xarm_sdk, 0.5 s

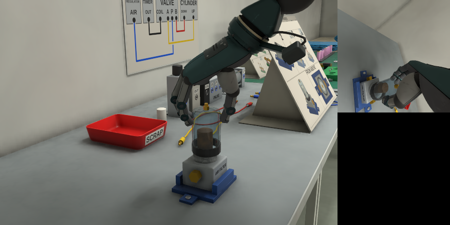R 332 99 130, 22 -23 -95, 73 68 0, 44, tips 15 16 124, 22 76 125, 4 74 125. Camera -24 538 297, 69 -68 -27, -71 -70 -3
arm.set_servo_cartesian([332.0, 98.8, 130.2, 179.7, 18.3, 132.9])
arm.set_gripper_position(392)
arm.move_thumb(14.8, 15.7, 124.3)
arm.move_index(21.6, 75.6, 125.1)
arm.move_middle(3.6, 74.4, 125.5)

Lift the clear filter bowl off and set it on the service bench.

arm.set_servo_cartesian([333.0, 97.7, 174.8, 179.9, 10.0, 121.6])
arm.set_gripper_position(260)
arm.move_thumb(15.6, 27.5, 122.3)
arm.move_index(21.2, 68.4, 124.0)
arm.move_middle(4.1, 70.6, 124.5)
